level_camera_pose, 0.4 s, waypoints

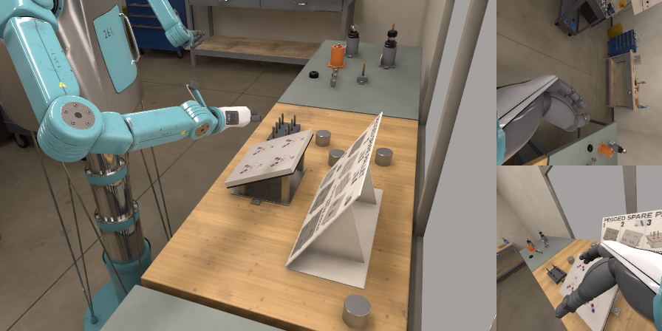R -51 484 1021, -10 47 88, 99 4 10, 96, tips 15 -12 123, 21 106 124, 4 106 125. L -205 440 1712, 65 -2 76, 53 -71 -47, 11, tips 16 -34 123, 21 -59 124, 4 -61 125. Base. Camera 1620, -1 53 85, 100 3 0
R487621505490547588599504510096t500500500i500500500m500500500 L449610678565498576553429453011t500500500i500500500m500500500 B500500500

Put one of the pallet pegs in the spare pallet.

L475611667524511596505401510017t499503501i500495501m500498500
